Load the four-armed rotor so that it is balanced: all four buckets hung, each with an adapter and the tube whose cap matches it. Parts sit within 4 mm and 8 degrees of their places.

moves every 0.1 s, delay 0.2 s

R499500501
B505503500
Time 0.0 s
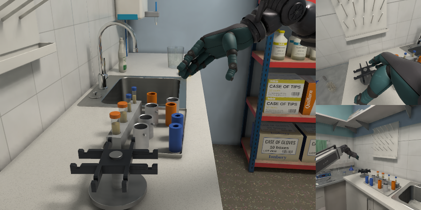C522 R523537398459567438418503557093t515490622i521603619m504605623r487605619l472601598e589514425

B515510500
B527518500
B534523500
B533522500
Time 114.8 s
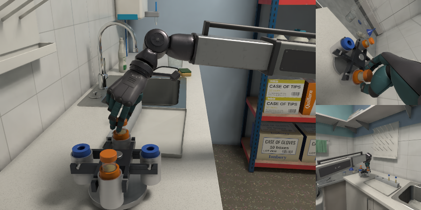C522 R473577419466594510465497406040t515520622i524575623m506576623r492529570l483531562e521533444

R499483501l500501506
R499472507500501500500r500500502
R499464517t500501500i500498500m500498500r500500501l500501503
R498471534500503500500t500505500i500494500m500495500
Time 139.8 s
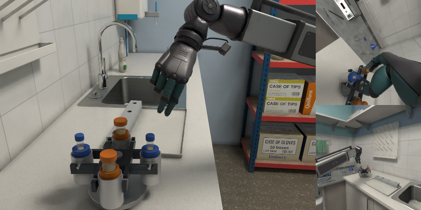C522 R505555401464593509478501402046t515517622i524578623m506578623r492531578l482532570e548515430

hold
R499500501
hold
hold
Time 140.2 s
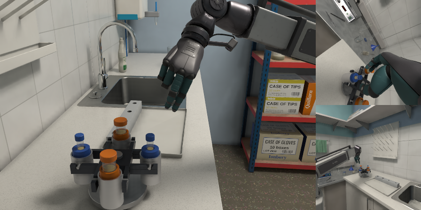C522 R507554402464593509478501402046t515517622i524578623m506578623r492531578l482532570e551514430

hold
hold
hold
hold
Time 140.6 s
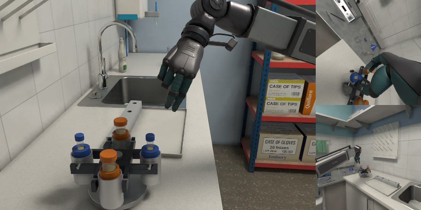C522 R507554402464593509478501402046t515517622i524578623m506578623r492531578l482532570e551514430

hold
hold
hold
hold
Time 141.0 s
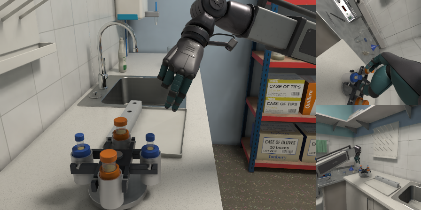C522 R507554402464593509478501402046t515517622i524578623m506578623r492531578l482532570e551514430

done
